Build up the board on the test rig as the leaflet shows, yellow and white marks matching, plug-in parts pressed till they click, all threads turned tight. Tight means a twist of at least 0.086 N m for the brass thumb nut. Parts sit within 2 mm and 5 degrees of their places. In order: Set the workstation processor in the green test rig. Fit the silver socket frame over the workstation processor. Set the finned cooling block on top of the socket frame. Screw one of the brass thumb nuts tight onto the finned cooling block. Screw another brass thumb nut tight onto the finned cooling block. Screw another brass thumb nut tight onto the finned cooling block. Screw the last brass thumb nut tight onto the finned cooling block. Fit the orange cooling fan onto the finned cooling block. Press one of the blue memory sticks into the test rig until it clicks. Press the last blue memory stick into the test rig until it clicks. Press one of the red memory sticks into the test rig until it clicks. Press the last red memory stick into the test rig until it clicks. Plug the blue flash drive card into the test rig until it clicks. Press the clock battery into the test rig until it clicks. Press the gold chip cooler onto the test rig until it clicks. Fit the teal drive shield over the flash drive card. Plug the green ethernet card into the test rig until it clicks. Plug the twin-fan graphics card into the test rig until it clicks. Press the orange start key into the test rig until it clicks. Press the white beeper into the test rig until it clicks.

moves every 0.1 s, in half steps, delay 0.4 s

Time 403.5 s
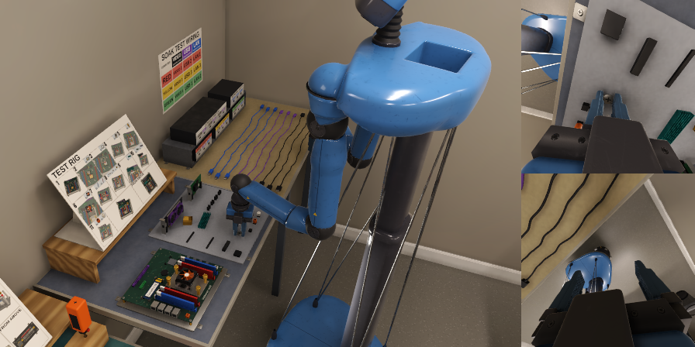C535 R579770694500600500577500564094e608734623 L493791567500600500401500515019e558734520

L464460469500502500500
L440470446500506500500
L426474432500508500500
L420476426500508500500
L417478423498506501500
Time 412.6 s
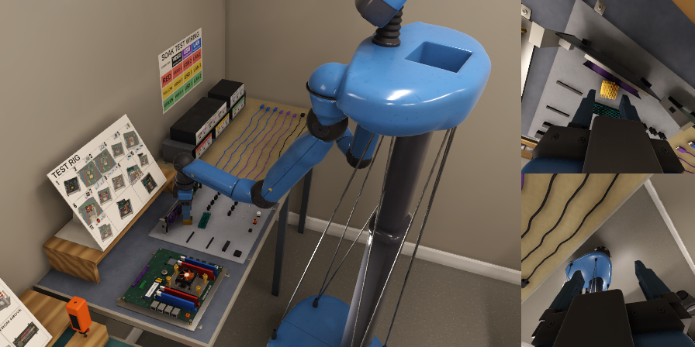C535 R579770694500600500577500564094e608734623 L443780581500600499495501600045e514724545

L498532501
L500534500
L500526500
L500514500
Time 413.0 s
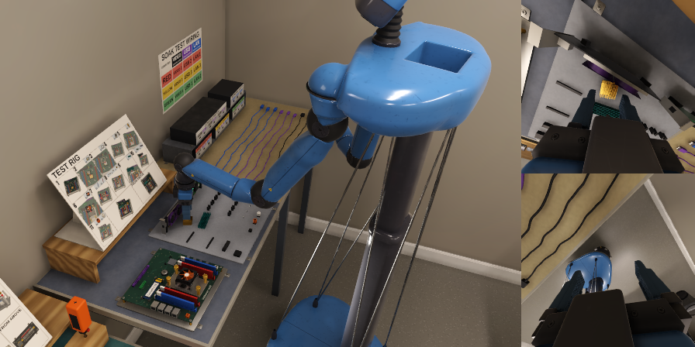C535 R579770694500600500577500564094e608734623 L443781581500600500495500600045e514724545

hold
hold
L502498499
L502500499500502500460
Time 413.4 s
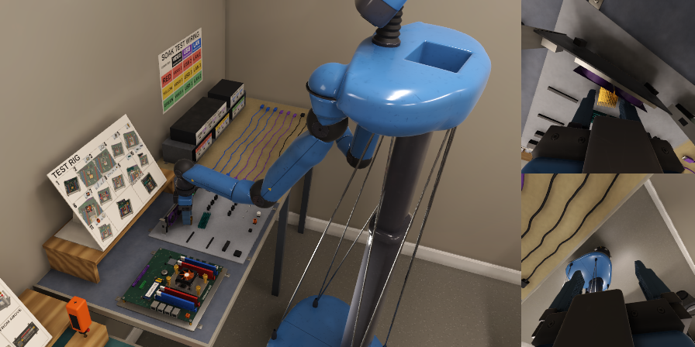C535 R579770694500600500577500564094e608734623 L443788581500600499495501600045e513724545

L502500499502502499460
L502500499502500499460
L500500500500500500461
hold
hold
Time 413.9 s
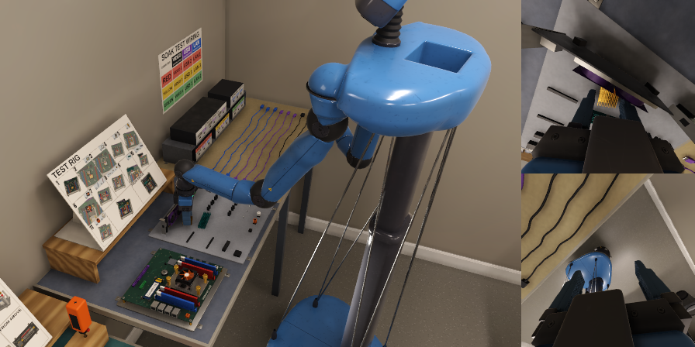C535 R579770694500600500577500564094e608734623 L443788581500600500496500600045e514724544

hold
hold
hold
hold
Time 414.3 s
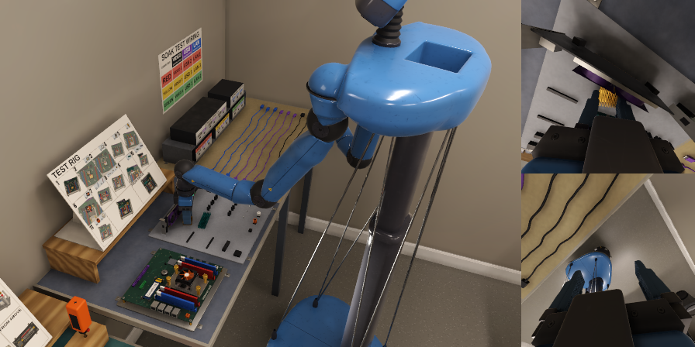C535 R579770694500600500577500564094e608734623 L443788581501600500496500600033e514724545

L500478494500496500500
L499458481500490500500
L496462446500468500500
L492474409500444500500
L489480388500432500500
L489484384499430498500
L490488397497436499500
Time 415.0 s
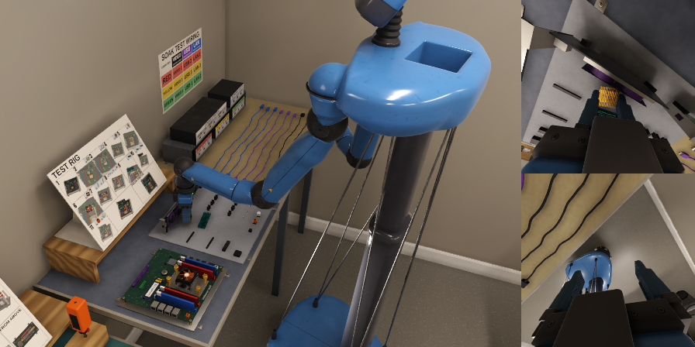C535 R579770694500600500577500564094e608734623 L442783579500600500492500600033e514724544

L491490409498442501500
L491490416498448501500
L492492419498454501500
L491494422500452500500
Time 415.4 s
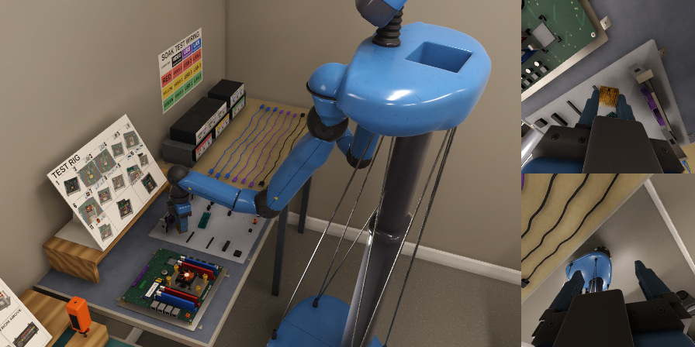C535 R579770694500600500577500564094e608734623 L440778556500600501447499585033e517727535

L493496426500452500500
L495502444500468500500
L496510467498484501500
L497508486
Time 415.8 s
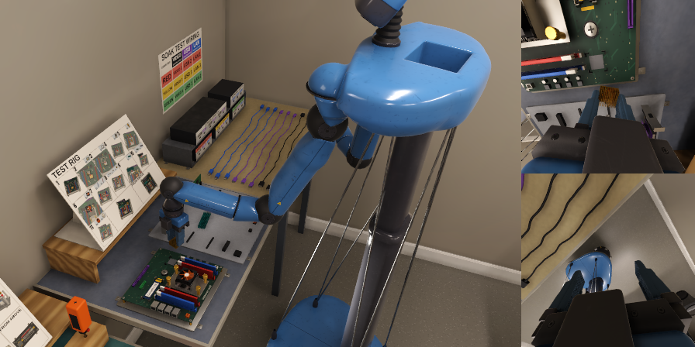C535 R579770694500600500577500564094e608734623 L438776537500600500417500556033e517728529

hold
L500498500500500500500
hold
L502500499
